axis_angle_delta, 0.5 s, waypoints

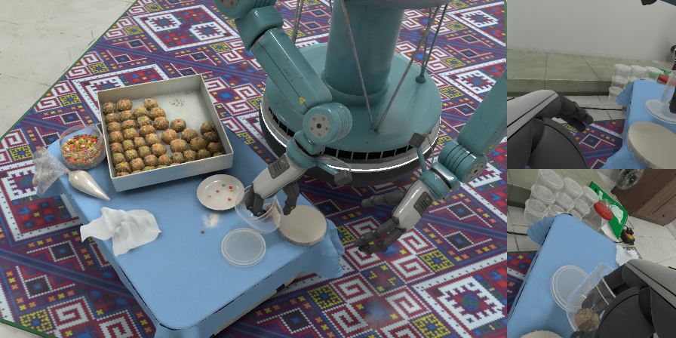R 469 -86 67, -5 7 -100, 49 -87 -8, 28, tips 15 25 125, 21 68 126, 5 69 126. L 420 87 38, 3 -76 -65, -100 -4 0, 92, tips 15 7 124, 21 -100 125, 4 -100 125. Camera 1102 39 851, -67 -18 -72, -28 96 2

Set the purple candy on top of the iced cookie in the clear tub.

right position: -3.8 2.5 -1.1; rotation: -0.24 -0.24 0.94 32.2; gripper: 1.4; thumb: 0.0 0.7 -0.1; index: 0.0 -0.3 -0.1; middle: 0.0 -0.3 -0.1
left position: 0.0 0.0 0.0; gripper: 9.2; thumb: 0.0 0.0 0.0; index: 0.0 0.0 0.0; middle: 0.0 0.0 0.0
